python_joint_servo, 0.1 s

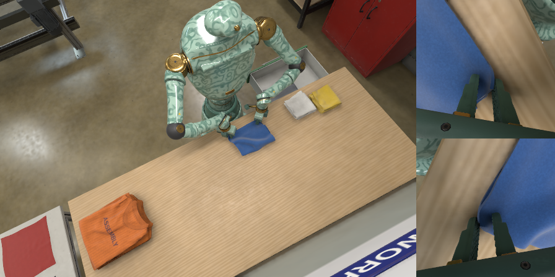R joints 84 30 -125 117 65 -64 -13, 344 -107 817, 14 13 -98, 69 70 19, 20. L joints 39 35 -73 118 68 -100 -29, 337 98 817, 13 -14 -98, -70 69 -19, 20. Torso joints 369. Base. Camera 828 -343 2189, -36 8 -93, 43 90 -9
right.servo_j([1.470, 0.525, -2.185, 2.049, 1.135, -1.119, -0.226])
right.gripper.move(0.020)
left.servo_j([0.688, 0.614, -1.282, 2.056, 1.183, -1.751, -0.512])
left.gripper.move(0.020)
torso.move(0.369)
base.move(0.000, 0.000, 0.000)

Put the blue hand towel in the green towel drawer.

right.servo_j([1.462, 0.536, -2.179, 2.051, 1.110, -1.104, -0.230])
right.gripper.move(0.014)
left.servo_j([0.678, 0.619, -1.282, 2.061, 1.150, -1.731, -0.519])
left.gripper.move(0.014)
